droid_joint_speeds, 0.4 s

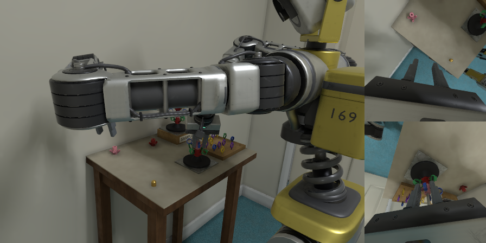R joints 100 -3 -116 105 80 -83 -30, 363 6 94, 32 -28 -91, 66 75 0, 24. L joints 81 66 -80 95 -82 75 -33, 485 297 173, 17 -30 -94, -88 -48 0, 36. Torso joints 422. Base. Camera -187 648 454, 67 -67 -31, -70 -72 5

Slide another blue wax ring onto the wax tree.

[0.10, 0.04, 0.16, 0.09, 0.14, -0.09, 0.04, 0.78, 0.00, 0.00, 0.00, 0.00, 0.00, 0.00, 0.00, 0.67, 0.000, 0.000, 0.000, 0.000]
